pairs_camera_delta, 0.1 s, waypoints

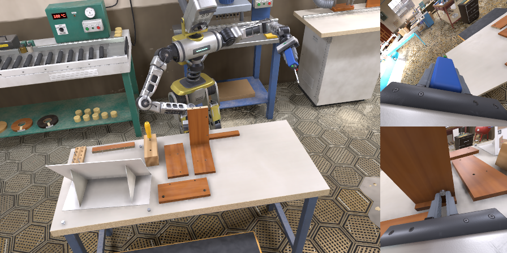R 24 72 1789, 12 85 -52, -99 11 -4, 12. L 552 -362 1685, 8 88 -47, -67 40 63, 42. Base. Camera 1194, -7 -79 -62

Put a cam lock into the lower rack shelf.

R: position x=+0 y=+0 z=+0 rotation rx=-0.4 ry=+0.2 rz=-0.2 grip=+12 | L: position x=+0 y=+0 z=-1 rotation rx=+0.0 ry=+0.1 rz=+0.3 grip=-10 | base forward=+0 left=+0 turn_left=+0.0
